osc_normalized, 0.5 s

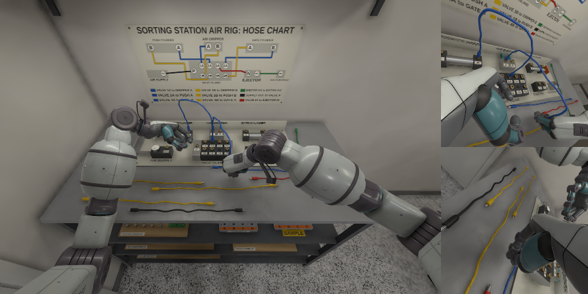R 572 -69 60, 37 -13 -92, 7 99 -11, 0, tips 19 56 151, 33 59 153, 8 67 155. L 621 125 171, -40 -78 -49, -89 18 43, 23, tips 24 -28 133, 25 -88 135, 9 -54 93. Base. Head 0 45. Camera 119 0 665, 71 0 -71, 0 -100 0

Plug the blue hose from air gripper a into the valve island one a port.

[0.000, 0.000, 0.000, 0.000, 0.000, 0.000, 1.00, 0.000, 0.000, 0.000, 0.000, 0.000, 0.000, 0.000, 0.000, 0.000, 0.315, -0.515, 0.044, -0.365, 0.209, 0.016, 0.63, 0.000, 0.000, 0.000, 0.000, 0.000, 0.000, 0.000, 0.000, 0.000, 0.000, 0.000, 0.000, 0.000, 0.000]
